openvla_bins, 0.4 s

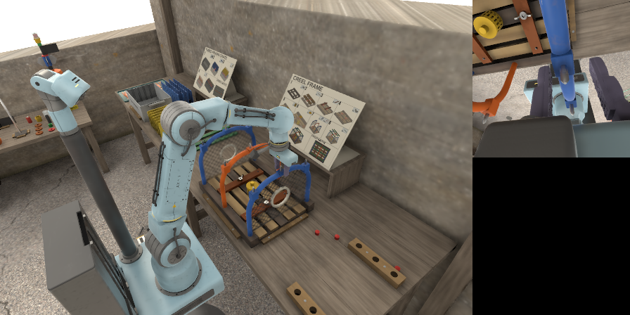R 153 33 1026, 8 80 60, 55 47 -69, 38. Base. Camera 950, -8 -80 -60

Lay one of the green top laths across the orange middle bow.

125 100 107 128 128 128 120 128 128 128
